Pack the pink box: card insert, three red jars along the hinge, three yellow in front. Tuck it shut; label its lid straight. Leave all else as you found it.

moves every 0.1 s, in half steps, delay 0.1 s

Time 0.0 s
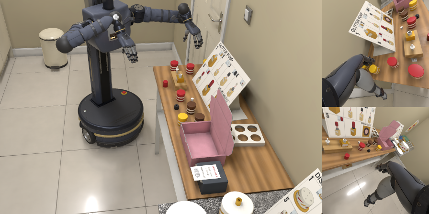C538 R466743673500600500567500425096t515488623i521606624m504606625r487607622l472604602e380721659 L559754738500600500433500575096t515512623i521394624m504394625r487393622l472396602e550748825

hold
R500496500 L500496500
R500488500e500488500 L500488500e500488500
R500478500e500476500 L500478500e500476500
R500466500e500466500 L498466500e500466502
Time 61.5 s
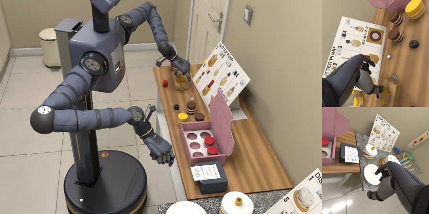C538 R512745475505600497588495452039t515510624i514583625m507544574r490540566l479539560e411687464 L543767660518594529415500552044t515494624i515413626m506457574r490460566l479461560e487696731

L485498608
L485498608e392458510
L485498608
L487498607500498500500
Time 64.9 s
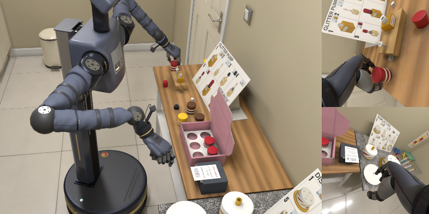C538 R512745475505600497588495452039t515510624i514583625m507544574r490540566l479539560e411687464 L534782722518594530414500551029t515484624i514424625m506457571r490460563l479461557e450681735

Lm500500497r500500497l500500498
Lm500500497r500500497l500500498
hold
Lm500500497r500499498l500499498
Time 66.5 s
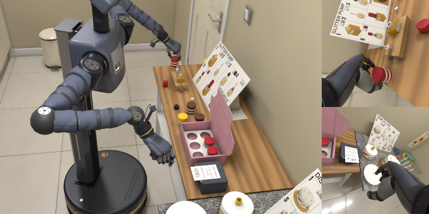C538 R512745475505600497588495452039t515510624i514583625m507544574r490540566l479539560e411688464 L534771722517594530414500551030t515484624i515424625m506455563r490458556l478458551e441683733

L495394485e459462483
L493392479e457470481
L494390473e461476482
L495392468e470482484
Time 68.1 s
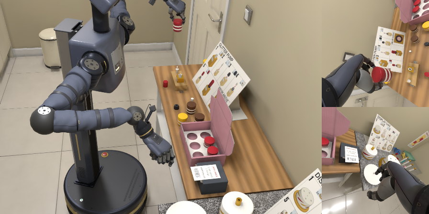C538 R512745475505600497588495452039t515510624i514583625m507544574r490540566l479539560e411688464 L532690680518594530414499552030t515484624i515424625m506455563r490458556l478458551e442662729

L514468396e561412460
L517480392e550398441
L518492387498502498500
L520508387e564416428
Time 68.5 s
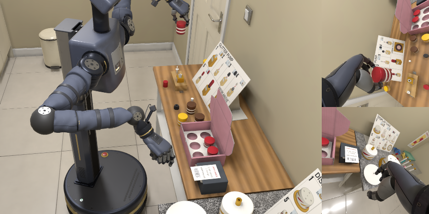C538 R512745475505600497588495452039t515510624i514583625m507544574r490540566l479539560e411688464 L536684658517594530414499552030t515484624i515424625m506455563r490458556l478458551e456644721

L518516406e570448445
L513510450
L506502488
hold
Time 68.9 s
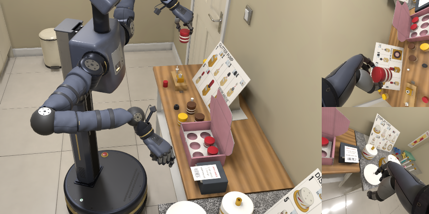C538 R512745474504600497588495452039t515510624i514583625m507544574r490540566l479539560e411688464 L539687642517594530415499552030t515484624i515424625m506455563r490458556l478458551e468631709

hold
hold
hold
L503498497
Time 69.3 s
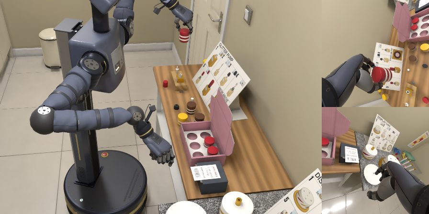C538 R512745475505600497588495452039t515510624i514583625m507544574r490540566l479539560e411688464 L539687642518594529415500552030t515484624i515424625m506455563r490458556l478458551e467631709

L502498498
hold
hold
hold
L511516459e545486473
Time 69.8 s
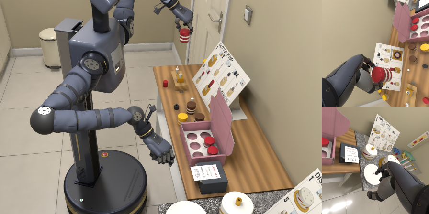C538 R512745475505600497588495452039t515510624i514583625m507544574r490540566l479539560e411688464 L539687642518594529415500552030t515484624i515424625m506455563r490458556l478458551e468630709

L520532417e590474443
L526546398500502502500e608478426
L526552398e612492423
L524558404e613506421
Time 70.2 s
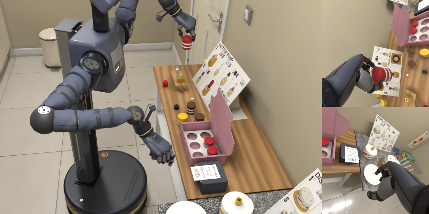C538 R512745475505600497588495452039t515510624i514583625m507544574r490540566l479539560e411688464 L543692628518594530415499553030t515484624i515424625m506455563r490458556l478458551e483626699

L523560413e619528428
L522558423e625560445
L520554434e626592459
L520548442e620616469
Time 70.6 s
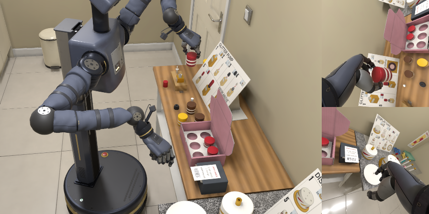C538 R512745475505600497588495452039t515510624i514583625m507544574r490540566l479539560e411688464 L548704609518594530415499553030t515484624i515424625m506455563r490458556l478458551e508632684

L516542451500502498500e606630472
L511534465e587636476
L504520483498500500500e549592491
Le516538498
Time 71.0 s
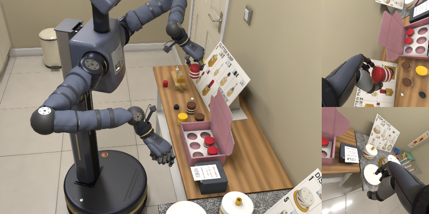C538 R512745475505600497588495452039t515510624i514583625m507544574r490540566l479539560e411688464 L552713599518594530416500554030t515484624i515424625m506455563r490458556l478458551e531658678

hold
L498500500
hold
hold
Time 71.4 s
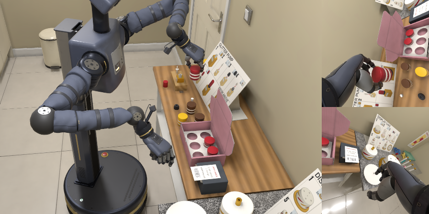C538 R512745475505600497588495452039t515510624i514583625m507544574r490540566l479539560e411688464 L552714598518594529415500553030t515484624i515424625m506455563r490458556l478458551e533663678

hold
hold
L496498501
L497498503
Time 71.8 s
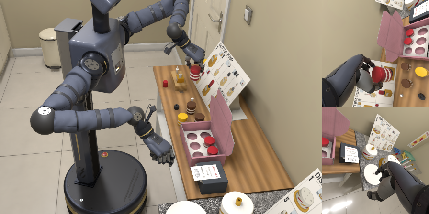C538 R512745475505600497588495452039t515510624i514583625m507544574r490540566l479539560e411688464 L552715598518594529415500553030t515484624i515424625m506455563r490458556l478458551e533663678

hold
hold
hold
hold
L501498504
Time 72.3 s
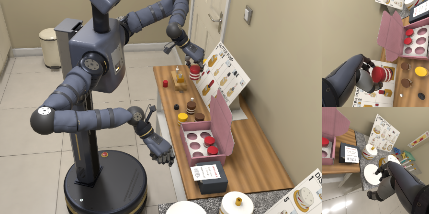C538 R512745475505600497588495452039t515510624i514583625m507544574r490540566l479539560e411688464 L552714599518594529415500553030t515484624i515424625m506455563r490458556l478458551e533663678

L507494511500498500500
L513492522500496500500
L520488532500496500500e484488530
L526482543500494500500e478484538
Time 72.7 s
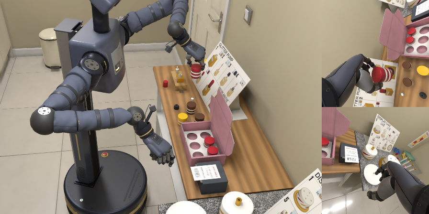C538 R512745475505600497588495452039t515510624i514583625m507544574r490540566l479539560e411688464 L553713602517594529414500552030t515484624i515424625m506455563r490458556l478458551e532663681

L531476555500492500500e472484547
L533474566500490500500e465486555
L537470582500486500500e457484563
L538464596500484500500e448484569
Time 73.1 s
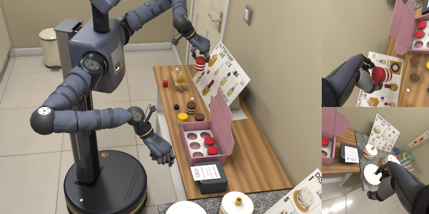C538 R512745475505600497588495452039t515510624i514583625m507544574r490540566l479539560e411688464 L561708617515594530411500545030t515484624i515424625m506455563r490458556l478458551e523659694

L536460605500484500500e442486570
L529462612502484500500e438492569
L522464616502482500500e434498570
L516468617500482498500e433504564
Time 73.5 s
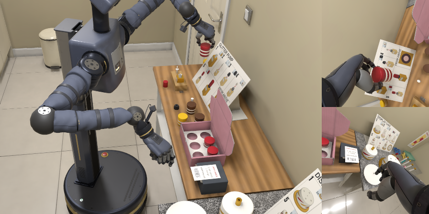C538 R512745475505600497588495452039t515510624i514583625m507544574r490540566l479539560e411688464 L567701637512594532406500535030t515484624i515424625m506455563r490458556l478458551e513657705

L508474619500482500500e432510561
L500482617502484500500e433520556
L493492612502486500500e436530553
L488504603502488500500e441538548
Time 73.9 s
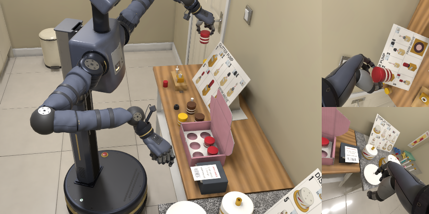C538 R512745475505600497588495452039t515510624i514583625m507544574r490540566l479539560e411688464 L567696666508594533403500522030t515484624i515424625m506455563r490458556l478458551e495662722

L486516591502490500500e446546543
L484528573e455554537
L484538555e465556528
L486550536500502502500e472556523
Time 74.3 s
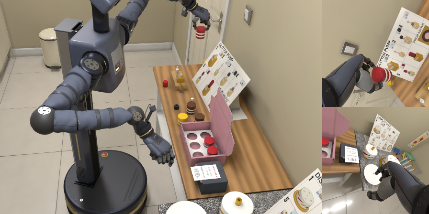C538 R512745475505600497588495452039t515510624i514583625m507544574r490540566l479539560e411688464 L564700681506594533402500518030t515484624i515424625m506455563r490458556l478458551e487670728

L490556519500504500500e481558517
L493556504502506500500e492552510
L494550491502508500500e495532505
L496544484500508500500e493508504
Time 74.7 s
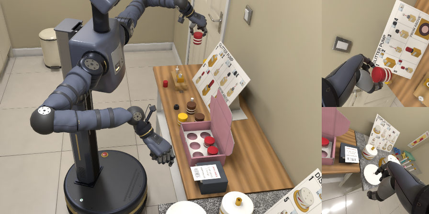C538 R512745475505600497588495452039t515510624i514583625m507544574r490540566l479539560e411688464 L562712684507594533402500522030t515484624i515424625m506455563r490458556l478458551e482683732

L497530488500506500500
L496518493500504500500e512558499
L500512490500504500500e529586491
L502520481500508502500e533586484
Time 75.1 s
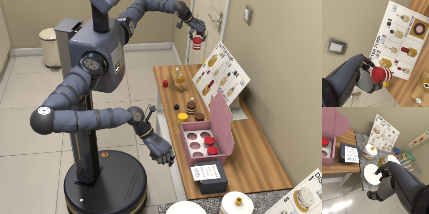C538 R512745475505600497588495452039t515510624i514583625m507544574r490540566l479539560e411688464 L561718681509594533403500526030t515484624i515424625m506455563r490458556l478458551e483689732

L501528467500512500500e532580478
L499536451500518500500e531576475
L498534439500522500500
L500528436500522500500
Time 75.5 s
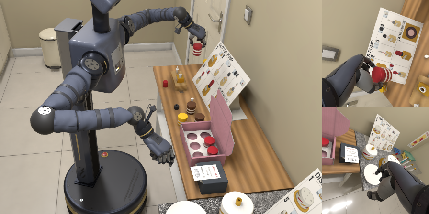C538 R512745475505600497588495452039t515510624i514583625m507544574r490540566l479539560e411688464 L562725673512594532407500536030t515484624i515424625m506455563r490458556l478458551e490707728

L501522442500520500500
L501516449500518500500e528524477
L499510457500516500500e521514483
L498506466500512500500e516512488
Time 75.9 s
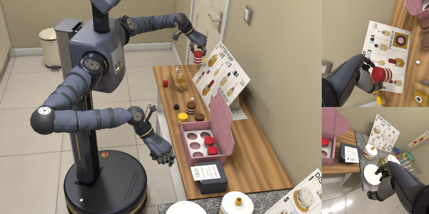C538 R512745475505600497588495452039t515510624i514583625m507544574r490540566l479539560e411688464 L563729661517594530413500549030t515484624i515424625m506455563r490458556l478458551e497715723

L499504476500508500500e514510489
L499502486500506500500e507504494
hold
hold
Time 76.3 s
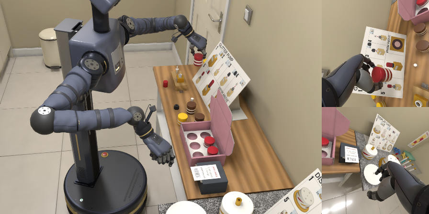C538 R512745475505600497588495452039t515510624i514583625m507544574r490540566l479539560e411688464 L563730657518594529416500554030t515484624i515424625m506455563r490458556l478458551e500717720

hold
hold
L497508478
L493518452
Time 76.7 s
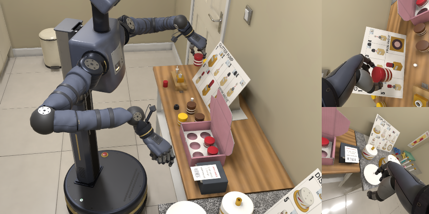C538 R512745475505600497588495452039t515510624i514583625m507544574r490540566l479539560e411688464 L562730656518594529416500554030t515484624i515424625m506455563r490458556l478458551e499717720

L488526427
L484530411
L484532401
L485532399
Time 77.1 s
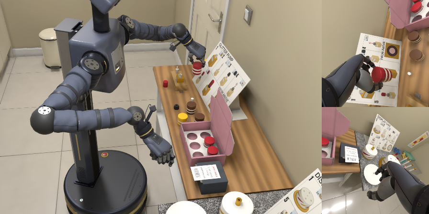C538 R512745475505600497588495452039t515510624i514583625m507544574r490540566l479539560e411688464 L560736640518594529416500554030t515484624i515424625m506455563r490458556l478458551e508725710

L487532398
L489530398
L491530397
L493528397
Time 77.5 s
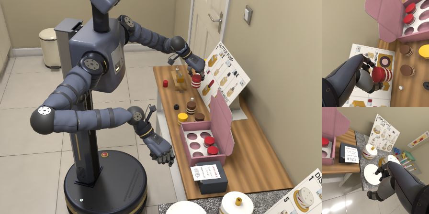C538 R512745475505600497588495452039t515510624i514583625m507544574r490540566l479539560e411688464 L558744616518594529416499554030t515484624i515424625m506455563r490458556l478458551e521736685

L495526397498500498500
L497526398
L501526397
L505524396
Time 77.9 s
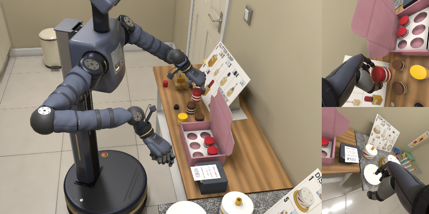C538 R512745475505600497588495452039t515510624i514583625m507544574r490540566l479539560e411688464 L558749596518594529416500554030t515484624i515424625m506455563r490458556l478458551e524739670

L510524397
L516526400e508492416
L523530401
L528534407
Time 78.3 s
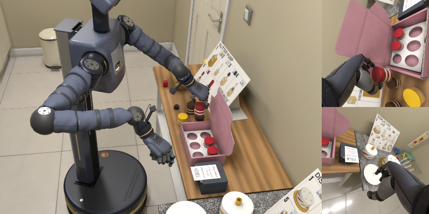C538 R512745475505600497588495452039t515510624i514583625m507544574r490540566l479539560e411688464 L561754574518594529416500554030t515484624i515424625m506455563r490458556l478458551e526739650

L532548423
L530558444
L522560468
L511554487
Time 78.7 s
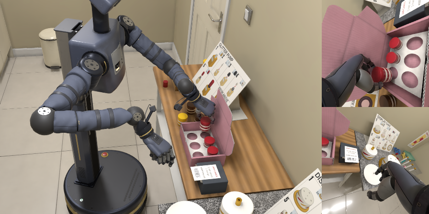C538 R512745475505600497588495452039t515510624i514583625m507544574r490540566l479539560e411688464 L567765559518594529416500554030t515484624i515424625m506455563r490458556l478458551e525739636

L506534499
hold
L500500502
hold
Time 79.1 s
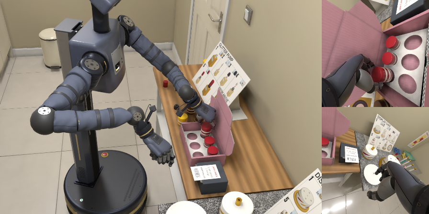C538 R512745475505600497588495452039t515510624i514583625m507544574r490540566l479539560e411688464 L568771558519594529416500554030t515484624i515424625m506455563r490458556l478458551e523741636

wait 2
L501504504
L503506505
L501510504
L500512502
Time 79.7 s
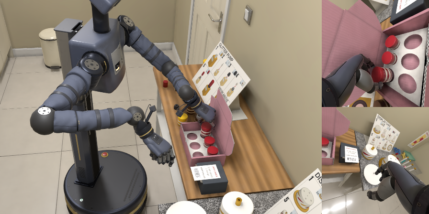C538 R512745475505600497588495452039t515510624i514583625m507544574r490540566l479539560e411688464 L568772559519594528416501554030t515484624i515424625m506455563r490458556l478458551e523741636

L500518500
L500526500
L498532498
L498532500
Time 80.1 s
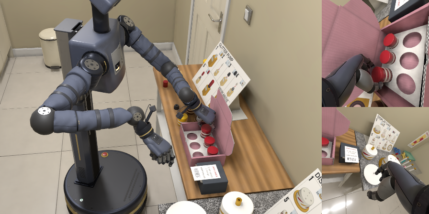C538 R512745475505600497588495452039t515510624i514583625m507544574r490540566l479539560e411688464 L568776559519594528416501554030t515484624i515424625m506455563r490458556l478458551e522743637

L500518500
hold
L500500500
hold
